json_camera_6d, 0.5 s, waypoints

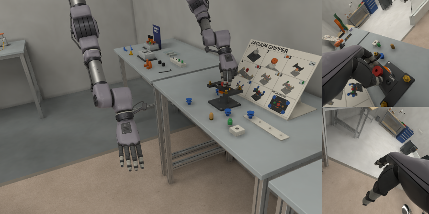R -90 181 973, 8 89 46, 23 43 -87, 96, tips 15 -12 123, 26 105 124, 5 106 125, -16 106 122, -40 102 103. L 315 -122 1317, 7 88 46, -10 -45 89, 37, tips 15 -21 124, 23 -73 125, 5 -73 126, -11 -40 66, -27 -37 59. Base. Camera 640, -8 -89 -46
{"right": {"position": [-0.090, 0.181, 0.973], "rotation": [0.969, -0.180, 0.171, 0.233, 0.429, -0.872], "gripper": 0.096, "thumb": [0.015, -0.012, 0.123], "index": [0.026, 0.105, 0.124], "middle": [0.005, 0.106, 0.125], "ring": [-0.016, 0.106, 0.122], "little": [-0.040, 0.102, 0.103]}, "left": {"position": [0.315, -0.122, 1.317], "rotation": [-0.992, 0.111, -0.052, -0.097, -0.454, 0.886], "gripper": 0.037, "thumb": [0.015, -0.021, 0.124], "index": [0.023, -0.073, 0.125], "middle": [0.005, -0.073, 0.126], "ring": [-0.011, -0.040, 0.066], "little": [-0.027, -0.037, 0.059]}, "base": [0.000, 0.000, 0.000]}

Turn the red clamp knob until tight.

{"right": {"position": [-0.090, 0.181, 0.973], "rotation": [0.969, -0.179, 0.171, 0.233, 0.429, -0.873], "gripper": 0.096, "thumb": [0.015, -0.012, 0.123], "index": [0.026, 0.105, 0.124], "middle": [0.005, 0.106, 0.125], "ring": [-0.016, 0.106, 0.122], "little": [-0.040, 0.102, 0.103]}, "left": {"position": [0.315, -0.121, 1.317], "rotation": [-0.441, 0.449, -0.777, -0.893, -0.133, 0.430], "gripper": 0.037, "thumb": [0.015, -0.021, 0.124], "index": [0.023, -0.073, 0.125], "middle": [0.005, -0.073, 0.126], "ring": [-0.011, -0.040, 0.066], "little": [-0.027, -0.038, 0.059]}, "base": [0.000, 0.000, 0.000]}
